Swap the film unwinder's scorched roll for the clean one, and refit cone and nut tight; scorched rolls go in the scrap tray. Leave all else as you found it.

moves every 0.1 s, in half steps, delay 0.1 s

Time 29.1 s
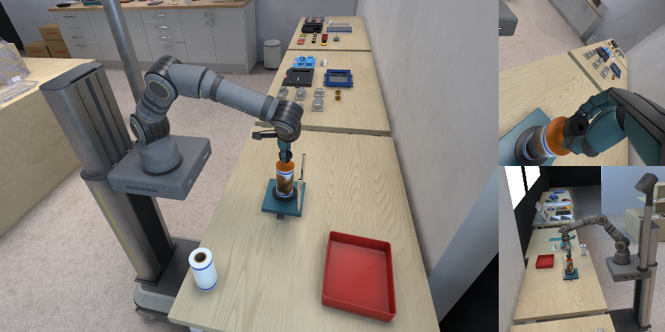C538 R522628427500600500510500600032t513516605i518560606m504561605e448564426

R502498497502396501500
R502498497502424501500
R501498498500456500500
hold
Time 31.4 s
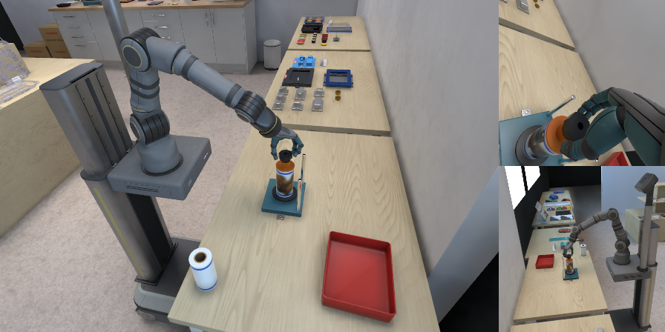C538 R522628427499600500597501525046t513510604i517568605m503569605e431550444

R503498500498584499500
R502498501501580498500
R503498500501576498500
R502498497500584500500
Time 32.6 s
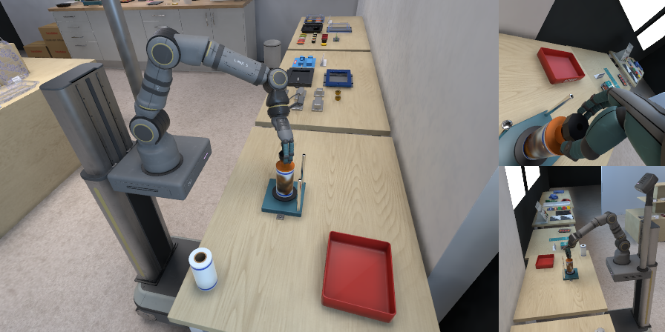C538 R523628427501600500501500400046t513510604i517568605m503569605e445555453

R498500499500628503500
R497500498499622502500
R497500498500604500500
R498500499500580500500
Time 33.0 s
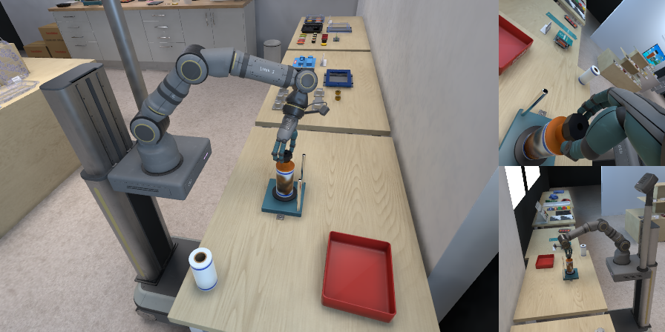C538 R522628426500600500430500428046t513510604i517568605m503569605e462567452

R498498499500546500500
R500498497
hold
hold
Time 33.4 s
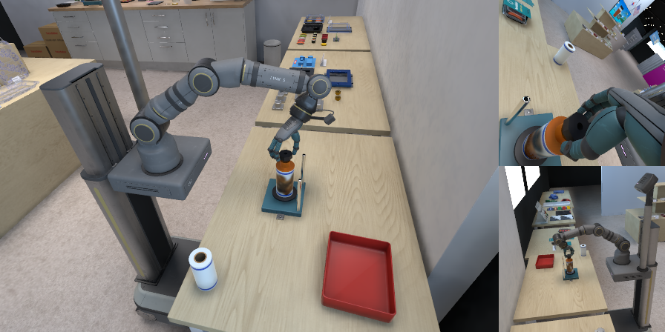C538 R522628426500600500409500458046t513510604i517568605m503569605e468574450

Rt500502500i500499500
Rt500507500i500493500m500494500
R500500500500498500500t500512500i500488500m500488500
R500500500500492500500t500511500i500488500
R500500500500468500500t500503500i500499500m500499500
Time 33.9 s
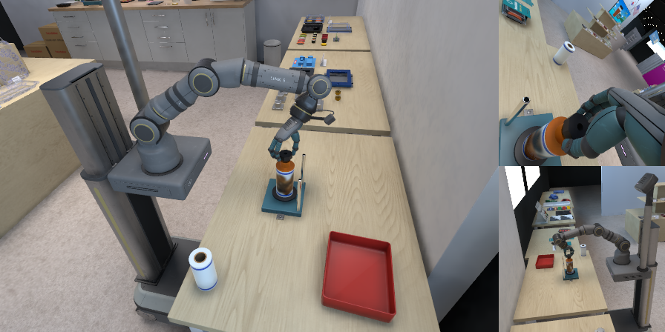C538 R522628426500600500409500458037t513514604i517563605m503564605e468574450

R500500500502436501500t501514497i500493498m500500499
R500500500500404500500t501525493i500486496m501496498
R500498500500386500500t502531489i500480494m501492497
R498498499500374500500t501529490i499481494
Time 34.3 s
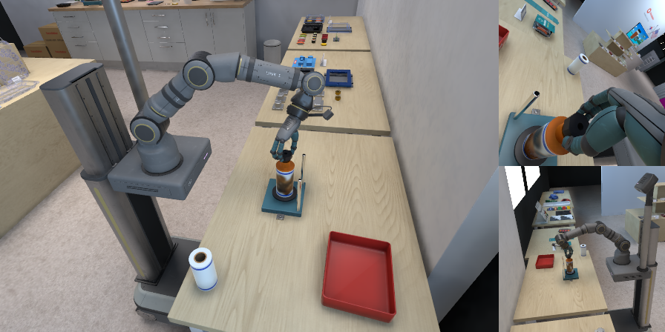C538 R523628426500600500427500432033t514517604i518562605m503563605e463568452

R498498499500370500500t501531489i499478493m500488497
R498498499500370500500
R498498499500370500500
R498498499500370500500m501489497
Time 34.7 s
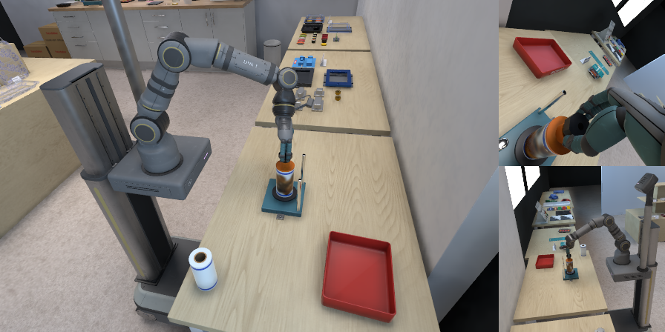C538 R523628427500600500494500400032t514517604i519561605m503562605e447556454

R498498499500372500500
R497498498500382500500
R497500498501394498500
R497500498501404498500
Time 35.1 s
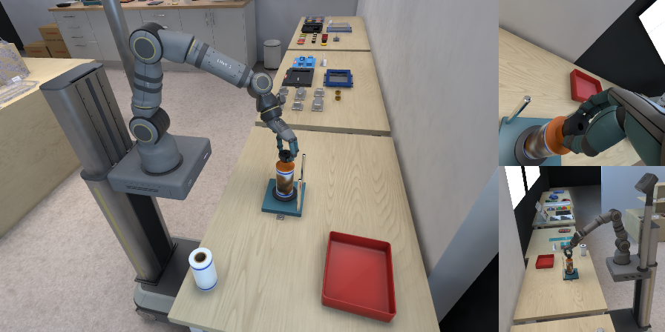C538 R523628427499600500565501424032t514517604i519561605m504562605e432549453

R497500498501414498500
R498500496500420500500
R498500496500424500500
R498500496500416500500
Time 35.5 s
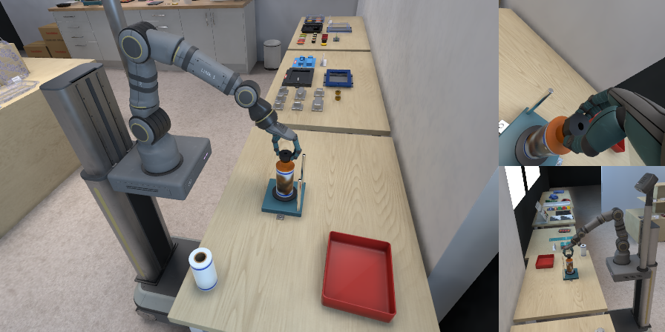C538 R522628427499600500595501469031t514518604i519561605m504562605e428548451

R498498496501408498500
R500498497503396500500
R500498497503384500500e543526428
R501498496503376500500
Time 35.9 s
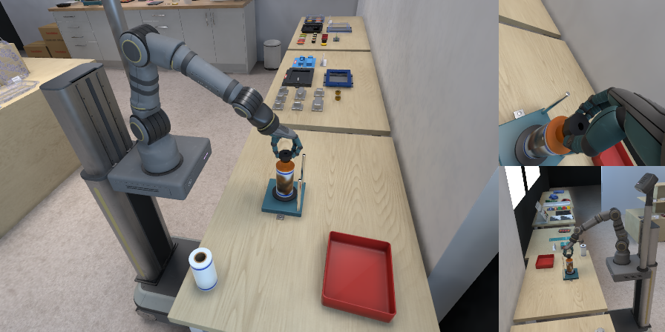C538 R522628427499600499598501522031t514518604i519561605m504562605e431550446

R501498496503372500500
R501498496503370500500
R501498496503370500500
R501498496503370500500
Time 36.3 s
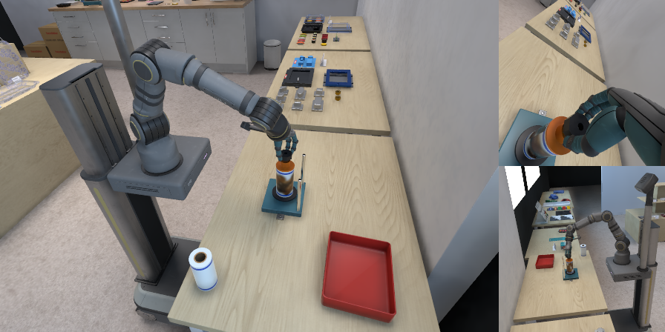C538 R522628427500600499556501583032t513517604i519561605m504562605e441557432

R502498497500370500500
R501498498500378500500
R501498498500396500500
R501498498502424501500
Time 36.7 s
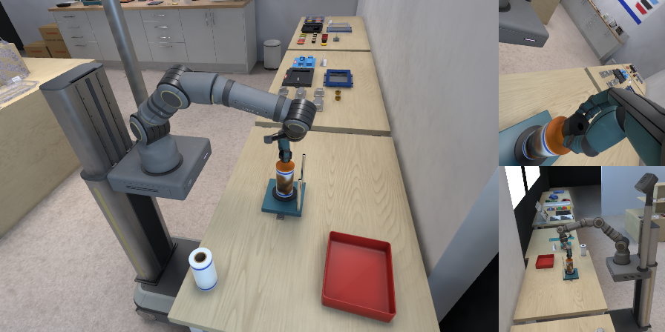C538 R522628427500600500481500598032t514517604i519561605m504562605e456571425

R501500498500456500500
hold
R500498500
hold
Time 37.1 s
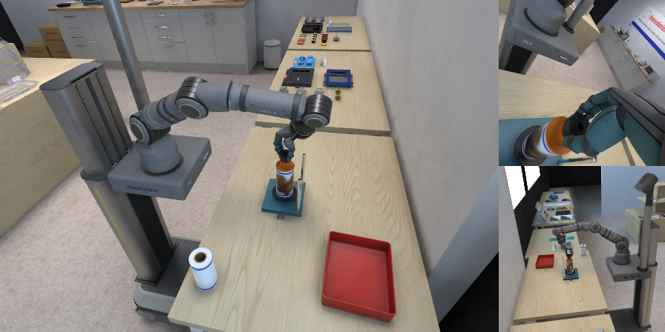C538 R522628426501600500449500586031t513517604i519561605m504562605e463578426

hold
Rt501520495i498487497m500493498
Rt500503500i500498500m500499500
R500500500500502500500t500499500i500501500m500501500
R500500500500510500500t500499500i500501500m500502500
R500500500500536500500t500499500i500502500m500502500
R500500500502564501500t500498500i500502500m500503500
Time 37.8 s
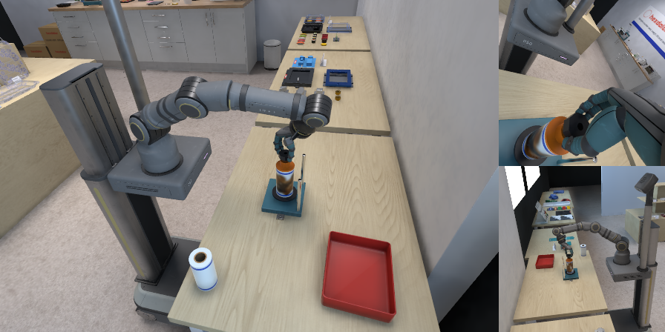C538 R522628426500600500450500587036t514515605i519563605m503564605e462578426

R500498500502594501500t500493500i500506500m500506500
R500498500500614500500t500495500i499507500m500504500
R500498500500626500500t499497500i498505500m500502500
R499498502500630500500i499500500
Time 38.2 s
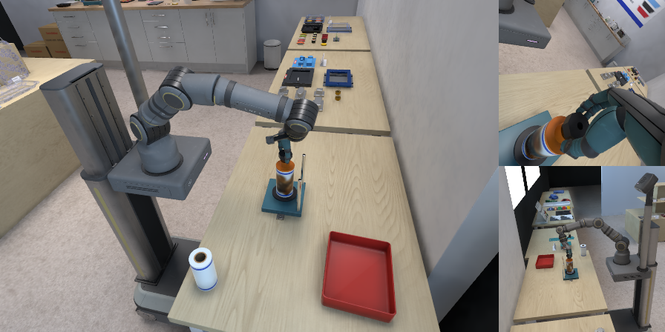C538 R522628427500600500497500600045t513510605i519568605m503568605e453569425

R500500500500630500500i499498500
R500498500500628500500t500501500
R501500498500628500500
R500500500500626500500
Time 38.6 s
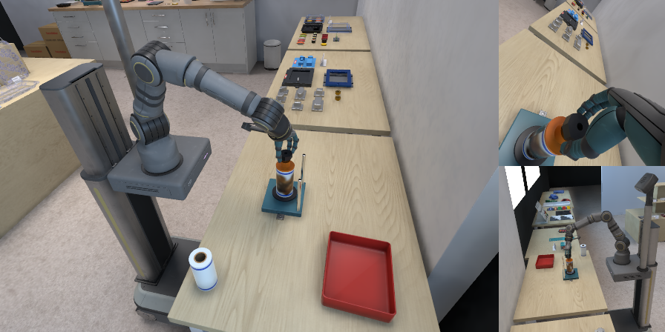C538 R522628427499600500568500573046t513510605i518568605m503569605e438555434

R501500498498616499500
R501500498498602499500
R503498500498592499500
R503500500500584500500
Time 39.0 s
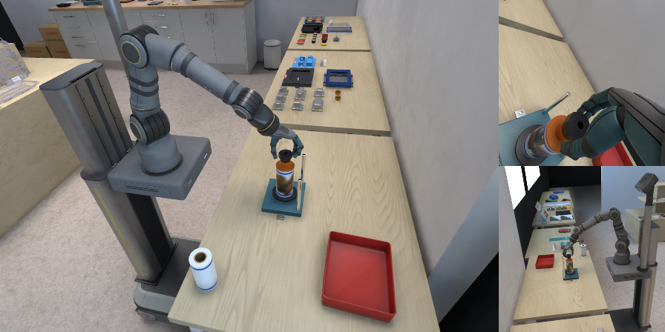C538 R522628427499600500599501510045t513510605i518568606m503569605e429549446

R503498502501580498500
R503498500501580498500
R503498500500588500500
R503498495498598499500
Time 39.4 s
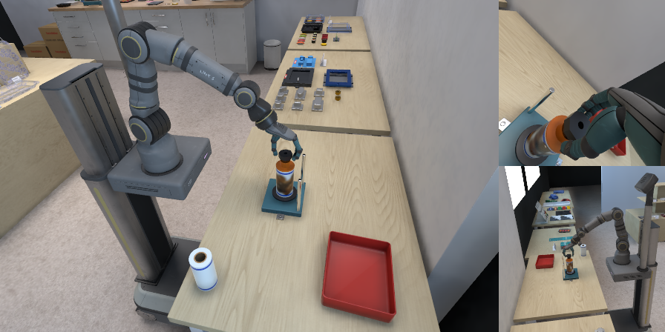C538 R522628427499600501592501462045t513510605i518568606m503569605e428548451

R503498495498608499500
R505498493497618498500
R503498495498626499500
R502500497498630499500
